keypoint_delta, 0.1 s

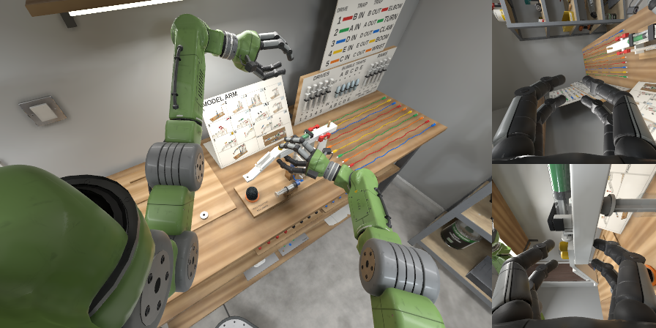R 130 536 528, -84 1 55, 2 100 1, 57, tips 19 -36 147, 18 37 147, -18 37 147, -18 -35 147. L 102 274 623, 90 34 27, -36 93 3, 25, tips 18 20 147, 18 -21 147, -18 -20 147, -18 20 147. Base. Head 29 49. Camera 760, 0 75 66, 100 0 0

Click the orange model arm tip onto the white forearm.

R515500490500496500501505500t500500500i500500500m500500500r500500500 L482526502489514506498509504t500502500i500500500m500498500r500502500 B500500500 E501500
